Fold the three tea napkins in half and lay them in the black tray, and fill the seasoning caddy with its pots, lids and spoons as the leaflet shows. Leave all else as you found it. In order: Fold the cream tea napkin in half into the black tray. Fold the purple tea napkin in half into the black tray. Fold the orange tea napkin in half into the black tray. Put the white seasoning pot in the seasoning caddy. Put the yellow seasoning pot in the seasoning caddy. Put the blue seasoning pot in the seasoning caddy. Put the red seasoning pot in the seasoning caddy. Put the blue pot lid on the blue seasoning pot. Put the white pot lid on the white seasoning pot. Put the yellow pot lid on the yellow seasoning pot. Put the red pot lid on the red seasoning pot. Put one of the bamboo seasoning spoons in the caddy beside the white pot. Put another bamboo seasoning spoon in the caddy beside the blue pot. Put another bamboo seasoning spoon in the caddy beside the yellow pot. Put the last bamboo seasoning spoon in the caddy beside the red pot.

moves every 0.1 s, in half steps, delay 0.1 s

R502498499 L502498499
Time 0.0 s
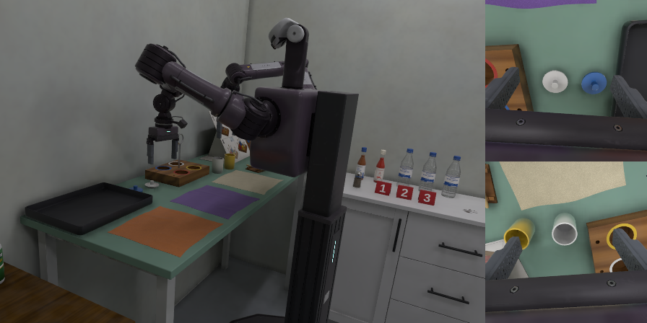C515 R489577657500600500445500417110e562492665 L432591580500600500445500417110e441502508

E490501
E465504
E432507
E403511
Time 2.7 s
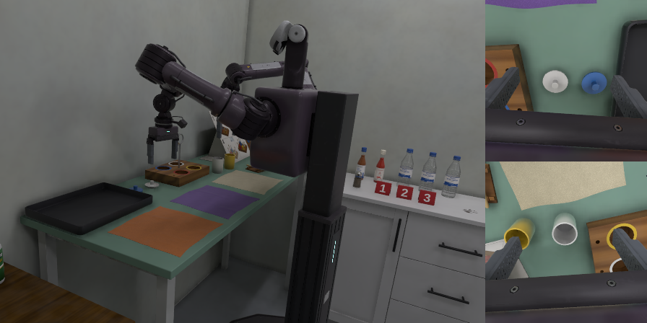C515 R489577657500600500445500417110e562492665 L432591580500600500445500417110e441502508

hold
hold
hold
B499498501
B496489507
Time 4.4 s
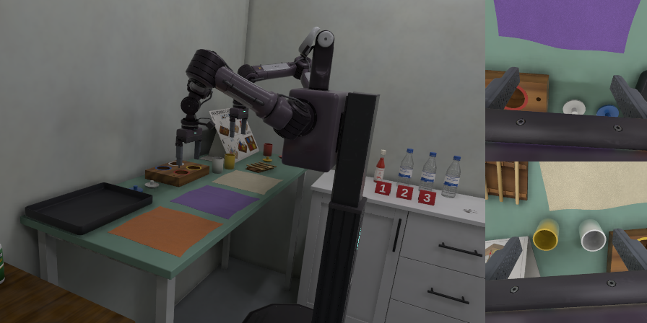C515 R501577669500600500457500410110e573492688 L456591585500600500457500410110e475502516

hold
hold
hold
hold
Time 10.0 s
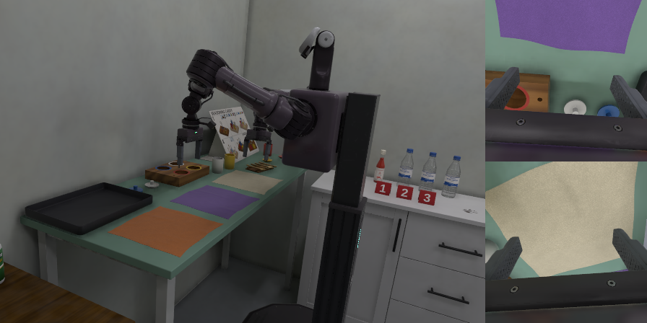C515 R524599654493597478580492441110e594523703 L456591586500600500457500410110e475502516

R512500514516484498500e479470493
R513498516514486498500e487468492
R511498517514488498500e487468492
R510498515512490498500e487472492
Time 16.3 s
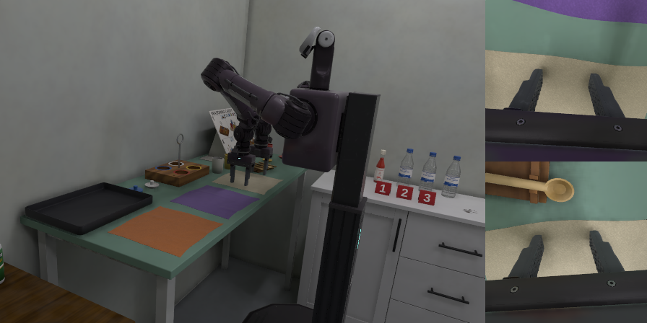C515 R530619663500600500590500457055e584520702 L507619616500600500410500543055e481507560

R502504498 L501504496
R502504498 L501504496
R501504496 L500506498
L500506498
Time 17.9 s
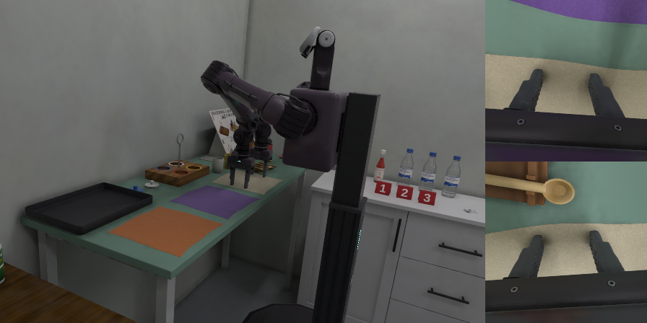C515 R530622663500600500590500457055e583521702 L507622616500600500410500543055e481509562

R502502498 L502504498500500500500
hold
hold
hold
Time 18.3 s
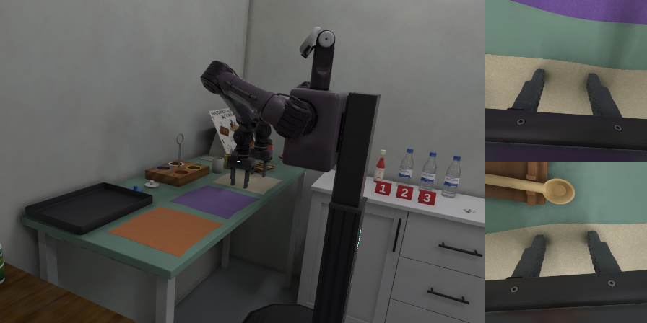C515 R530622663500600500590500457050e583521702 L507622616500600500410500543050e481509562

R502502498500500500495 L500504498500500500495
hold
hold
hold
R502502498500500500496 L501504496500500500496
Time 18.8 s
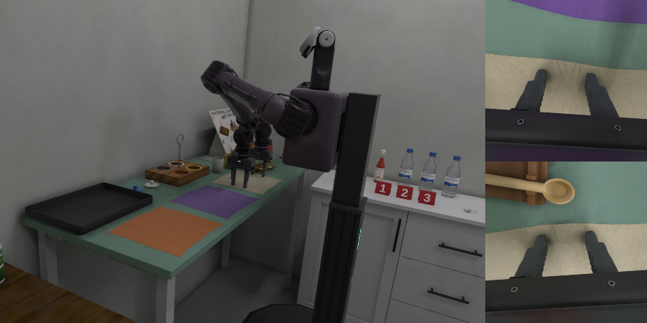C515 R530622663500600500590500457046e583521702 L507622616500600500410500543046e481509562

R502504498
hold
R502502498
R502502498500500500495 L499504496500500500495
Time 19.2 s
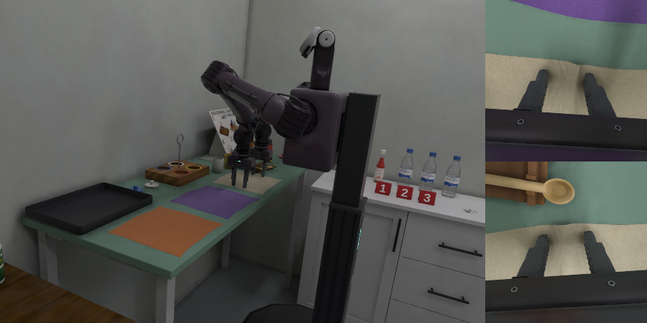C515 R530622663500600500590500457042e583521702 L507622616500600500410500543042e481509562

hold
hold
hold
R502502498500500500495 L500506498500500500495
hold
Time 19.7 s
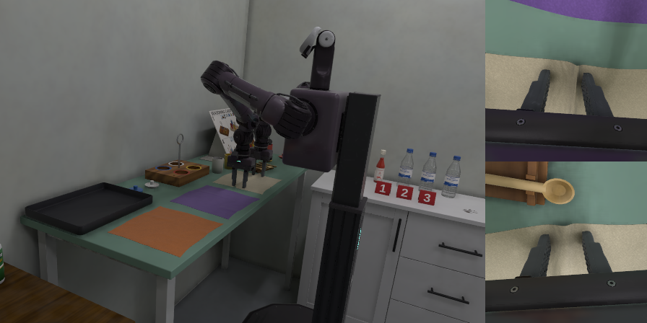C515 R530622663500600500590500457033e583521702 L507622616500600500410500543033e481509562

L501504496
hold
R502504498500500500496 L500504498500498500495
hold
R502502498
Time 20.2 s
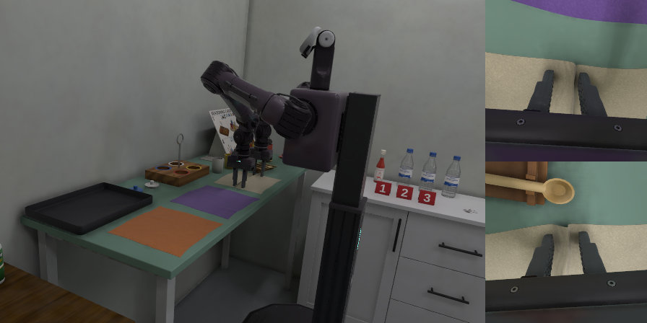C515 R530622663500600500591500457029e583521702 L507622616500600500410500543029e481509562

hold
R500502500500500500495 L499506496500500500496
hold
R502504498 L501504496
hold
R502502498500500500496 L499504496500500500495
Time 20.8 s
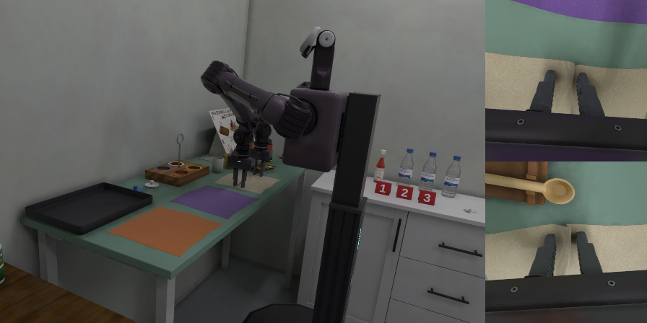C515 R530622663500600500591500458024e583521702 L507622616500600500410500543025e481509562

hold
L499506496
hold
R502504500500502500495 L499504496500500500495
hold
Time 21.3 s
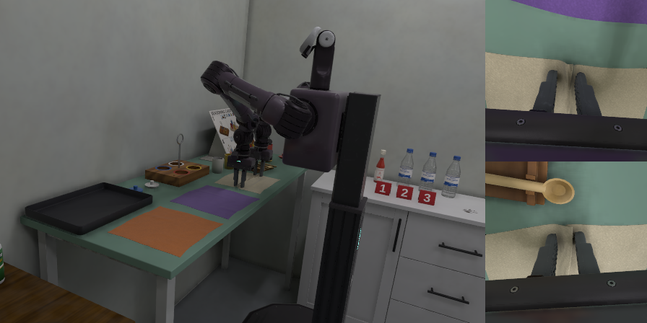C515 R530622663500600500591500458021e583521702 L507622616500600500410500543021e481509562

hold
hold
R500502498502500500495 L499506496500500500496
hold
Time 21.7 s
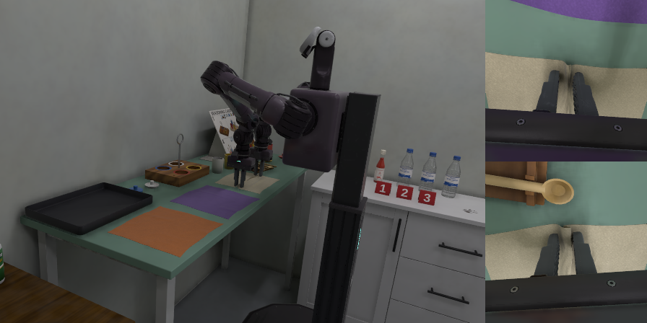C515 R530622663500600500590500457012e584522702 L507622616500600500410500543013e481509561

hold
R502504498
R502504498500500500497 L501504496500500500496
hold
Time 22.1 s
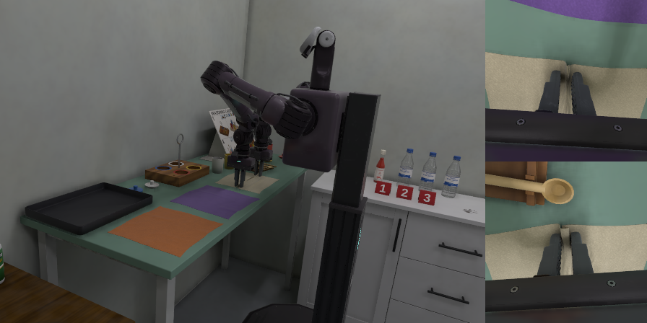C515 R530622663500600501590500457009e583521702 L507622616500600500410500543008e480509561

R500502500
hold
R500502498500500500497 L499506496500500500497
hold
L501504496500500500504
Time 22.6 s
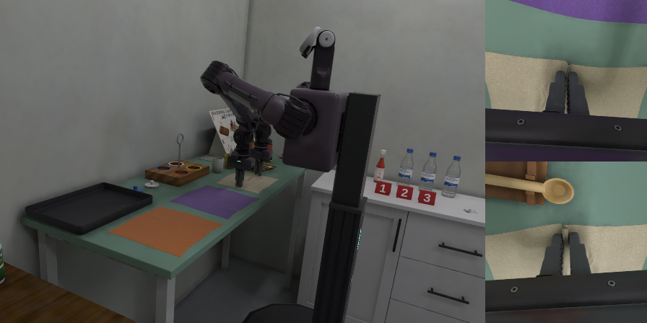C515 R530622663500600500590500457008e583521702 L507622616500600500410500543003e480509561

R502504500
L501504496500498500495
L501506496
R502502500
hold
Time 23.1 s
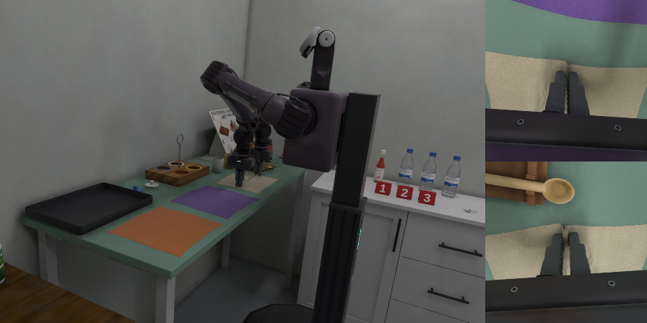C515 R530622663500600500590500457008e583521702 L507622616499600500409499542003e480509561

R502504498 L501504496
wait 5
L501506496
hold
L501504496
hold
hold
hold
hold
R502502500 L501506496
hold
R502504498 L501504496
R502504498500500500500
hold
hold
L501506496
hold
R502502500 L501504496
hold
R502504498
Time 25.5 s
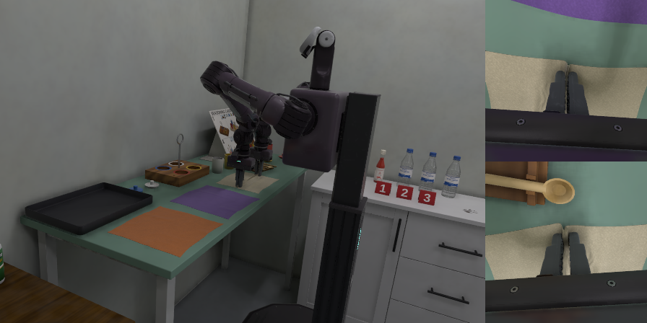C515 R530622663500600500590500457008e583521702 L507622616500600500409499542002e480509561

hold
hold
L501506496
R502502498
hold
R502504500 L501504496
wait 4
R502502498
L501506496
R502504498
L501504496
hold
hold
hold
L501506496
R502502500
L501504496
R502504498
hold
hold
hold
R502502498 L501506496
hold
hold
hold
R502494500 L501496496
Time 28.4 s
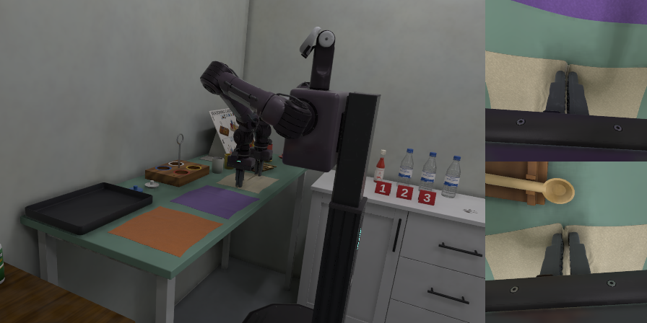C515 R530622663500600500590500457008e583522702 L507622616500600500409499542002e480509561

R502482500 L501484496
R502466498 L502466498
R503454495 L502456498500502500500
R502452498 L501452496
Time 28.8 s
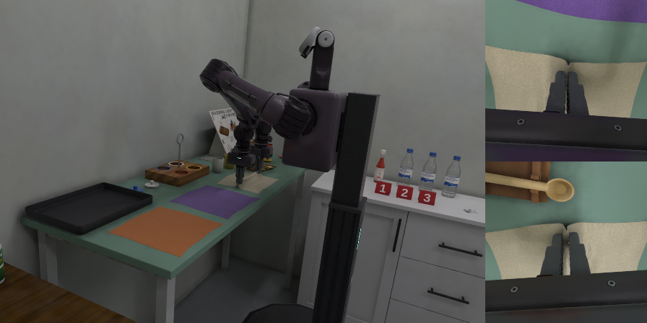C515 R530617663500600500590500457007e585521702 L507618616500600500410500543002e480507560

R500452498 L501452496
R500454498 L500454498
R500454498500500500500 L498454498e510472486
R500454498500500502500 L500454498e512470488
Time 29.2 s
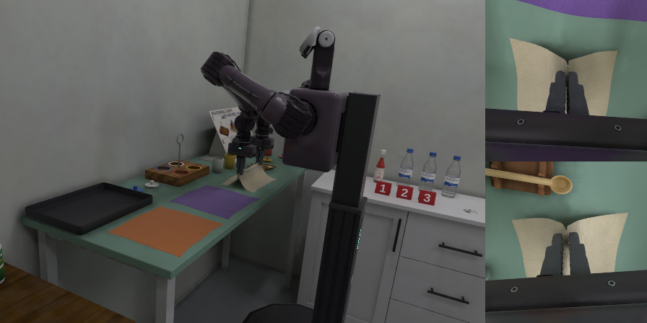C515 R530607663500600500590500457007e588518702 L507607616500600500410500543002e481502556

R500452498503500504500 L500454498500500502500
R498454500503500504500e509480495 L496454501503500504500
R494454501503500504500e509476495 L494454501503500506500
R492454501503500504500e507470491 L494454501
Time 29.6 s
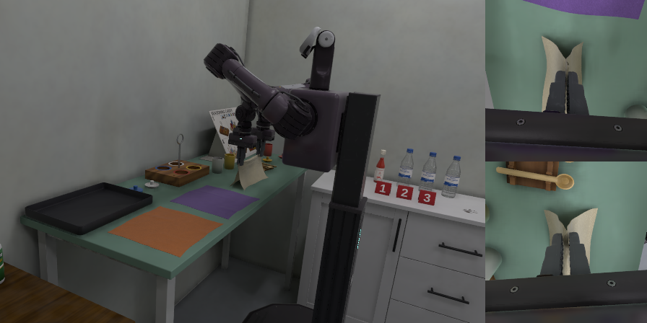C515 R529597664497600501590503457007e592515701 L506597616498600501410498543002e483495552

R492454501e507472493 L492454501501500504500
R492454501501500504500e506474489 L490454501503500504500
R490454501503500504500e506470489 L490454503503500504500
R490458501503500504500e503474490 L490460501501500506500
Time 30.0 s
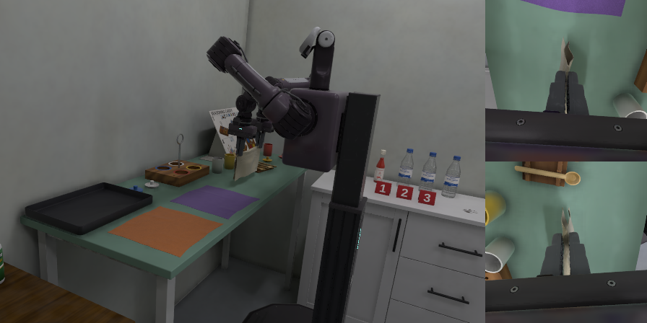C515 R527587665494600502590506457007e594509699 L504587617495600503410495543002e486490549

R492464503e503476490 L492466501501500504500
R494474503500500502500e503478490 L494474503502500502500
R496482501e501482492 L496482501
R498490498 L497490496500500502500
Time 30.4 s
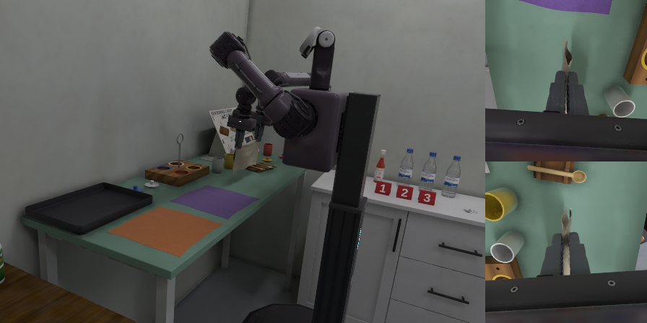C515 R525580666492600503590508457007e595504697 L503580618493600503410492543002e488487547

L499496496
hold
hold
hold
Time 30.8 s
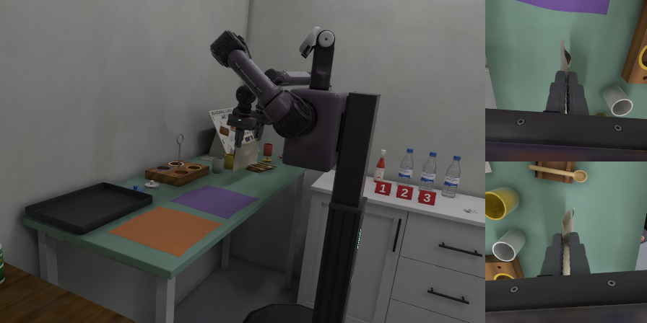C515 R525579666492600503590508457007e596503696 L502580618492600503410492543002e489486547

hold
hold
hold
hold
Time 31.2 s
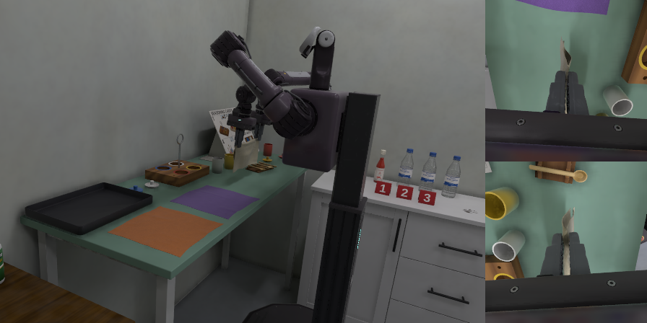C515 R525579666492600503590508457007e596503696 L502580618492600503410492543002e489486547

B500501500
B500507500
R501498496502500500500 B500517500
R499496492 B500529500
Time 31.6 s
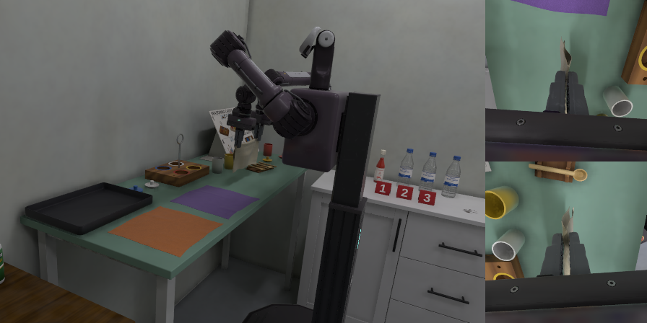C515 R524580665492600503590508457007e595503695 L502580617492600503410492543002e488486546

B501539500
B501548500
B501555500
B501560500
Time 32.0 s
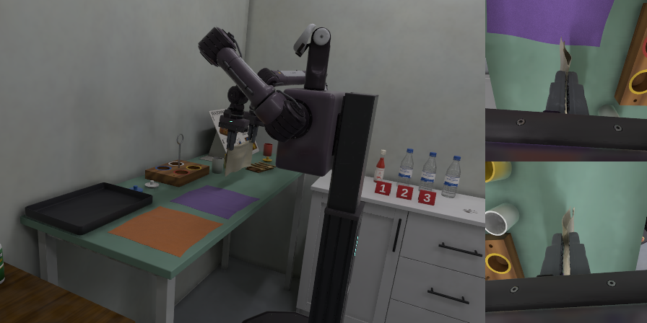C515 R517579650492600504590508457007e587502681 L495580603492600503410492543002e481486531

B501563500
B500565500
B501566500
B501564501
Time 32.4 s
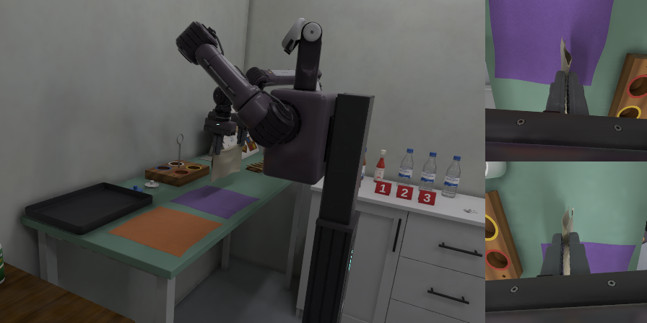C515 R505579626493600504590508457007e575502656 L483580578492600503410492543002e469486506

B501561501
B501556500
B501548500
B500540500
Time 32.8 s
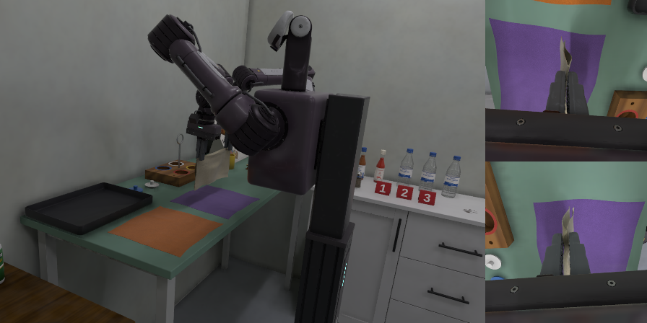C515 R493579601493600504590508457007e563502632 L470580553493600504410492543002e457486482

B500531500
B500521500
B500509500
hold
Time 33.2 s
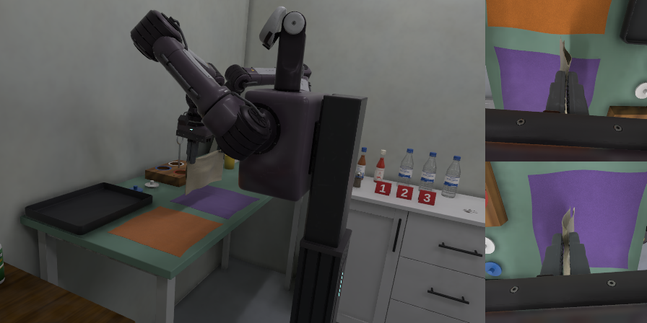C515 R486579587493600504590508457007e557502619 L464580539493600504410492543002e451486469

hold
hold
hold
hold
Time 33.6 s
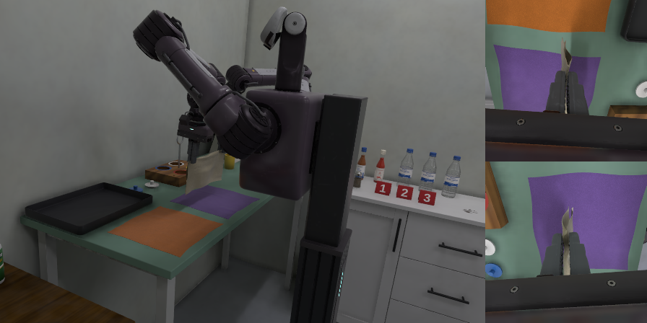C515 R487580589492600503590508457007e557502619 L464580541492600503410492543002e451486469

hold
hold
hold
hold
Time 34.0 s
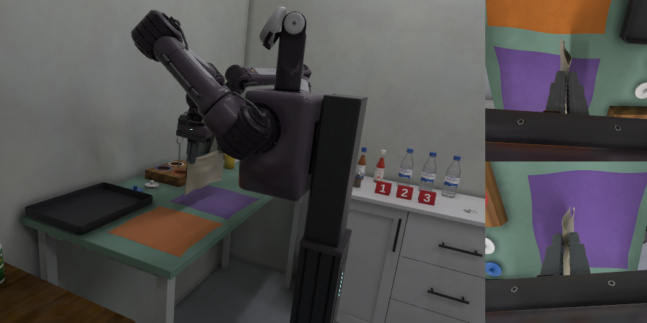C515 R486579588493600504590508457007e557502619 L464580540492600503410492543002e450486469

hold
R489498483 L489498483
R476498471502500502500 L476498471503500504500
R462498459503500504500 L460498459
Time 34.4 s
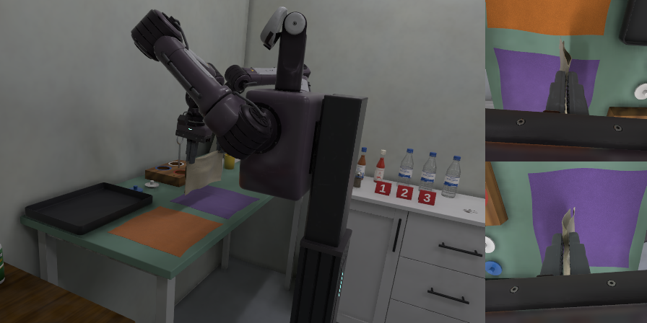C515 R485579587492600504590509457007e556501618 L463580539492600503410491543002e450486468

R451498453503500506500 L450500451503500506500
R444498452503500506500 L446500451503500506500
R445498454503500506500e437472473 L447498453503500506500e495500450
R445498457503500508500e441476470 L445498457503500508500e497498452
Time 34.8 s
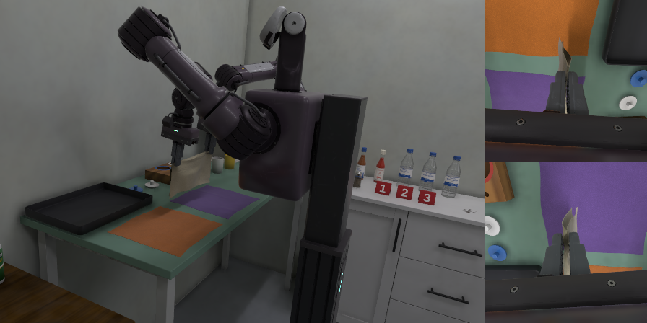C515 R474579577489599506590513458007e543495614 L451580529489599506411487543002e447486457

R446498459503500508500e441482472 L446498459503498508500e495502454
R446500461501500506500e439486470 L444498462501498506500
R442500464501500506500 L442498464501500506500
R442498466503500506500 L442498466503500508500
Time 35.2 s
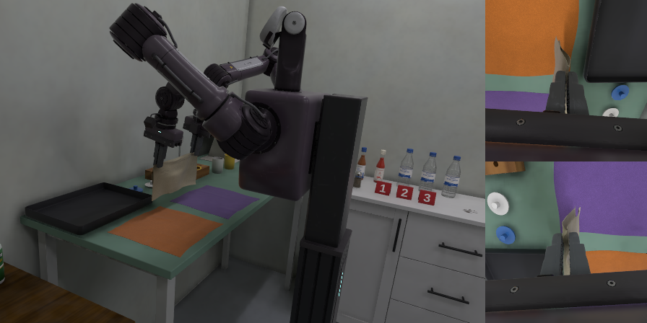C515 R461579568484598508589518458007e530491608 L439580521484598507411482542002e446487446

R443498468503500506500 L445498468503500508500
R445498470503498508500 L445498470503500506500
R446500474503498508500 L444498474503500506500
R444500478503500506500 L444500476503498508500
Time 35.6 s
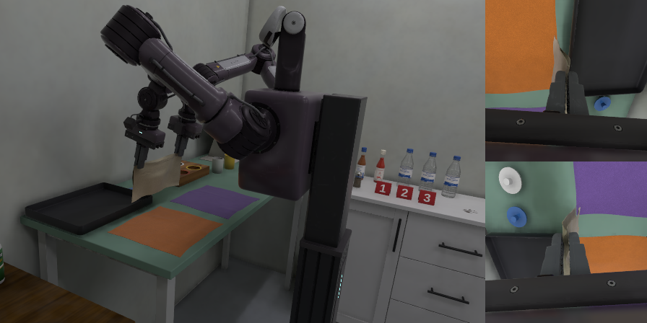C515 R448579562480597510588523459007e518489601 L426580514480597509412478542002e445489437

R445498480501500506500e458500464 L444498478503498508500e501508482
R445498482501500506500 L445498480503500506500e500506486
R445498484503500508500 L445498484503500506500e496510488
R445500486503500508500 L445500486503500508500e486526486
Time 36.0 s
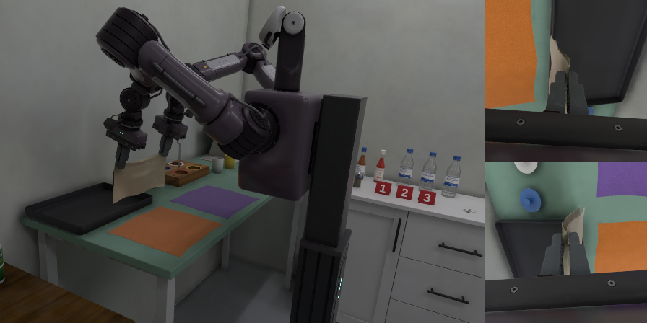C515 R435579557476596511587527459007e510489593 L413579510476596512413473541002e445491432

R446502488503500508500 L446498488503500508500e484530488
R444500490503500508500 L444500490503500508500e489520494
R445502494503500510500 L442502492503500510500e492512499
R443504496503500510500 L443502496503500510500e488518502
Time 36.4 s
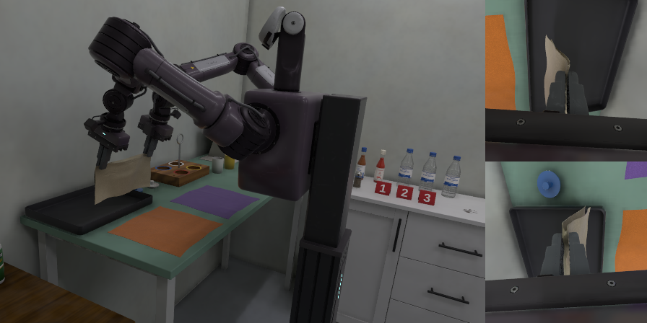C515 R422580555471595514586532460007e502491586 L400580507471595514414468540002e443495429

R439504499503500510500 L441502500503500510500e482530503
R437506501505500509500 L437506501503500510500
R438506503505500509500 L436508501505500509500
R436506507503500508500 L436506505505500509500
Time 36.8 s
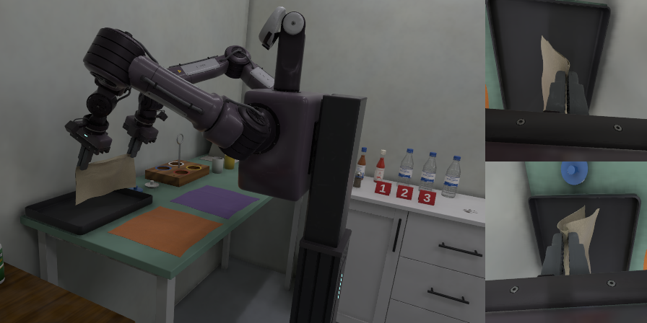C515 R408582554465592517583539461005e496494579 L386581507465592516417461539002e441500429

R437508509503500508495 L437506509503498510500
R437510511503500510500 L435508513503500510500
R435508513503500510500 L435510513503500510500
R441506513503500510500 L441508513503500508500e482528527
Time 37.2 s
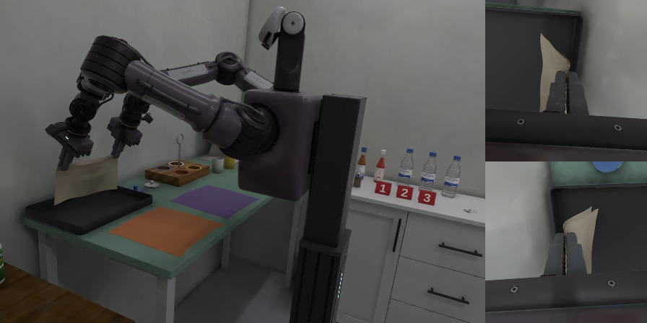C515 R393584556460589519581545462002e489500572 L371584509459589519419455538002e438504432

R451506511503500508500 L451506513503500508500
R463504509503498506500e479542483 L463504509503500506500
R477502507 L477500507503500506500
R493500507501500504500 L491498505
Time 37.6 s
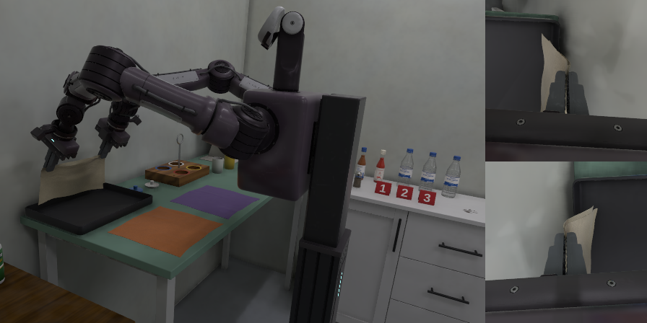C515 R382585558456587521579549464002e484508567 L360586511455587521421451537002e435508437

R503498504
hold
hold
hold
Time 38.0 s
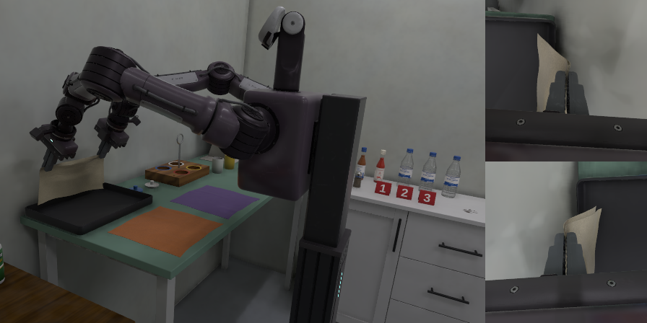C515 R381585559454586521579550464002e483509567 L359586511454586521422450537002e435508437

hold
R504500501 L504498501
R505500503 L505498503
L505498503500500500500
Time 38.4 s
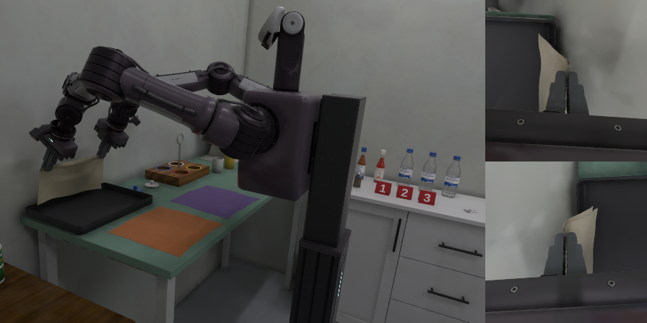C515 R381586559455587521579550464002e483509567 L359586511454586521422450537002e435508437

hold
hold
hold
hold
hold
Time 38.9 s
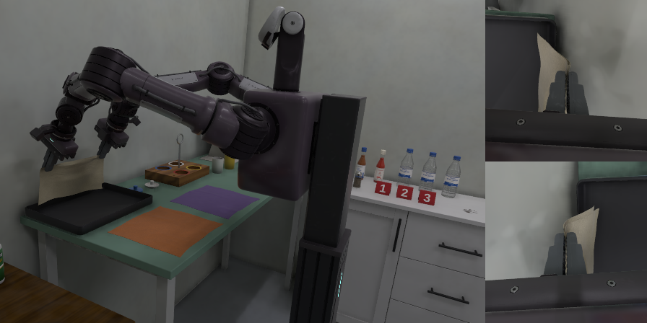C515 R381586559455587521579550464002e483509567 L359586512455587521422450537002e435508438

hold
R506504501 L504504499
R506512501 L506510499
R508520499500502500500 L508518497
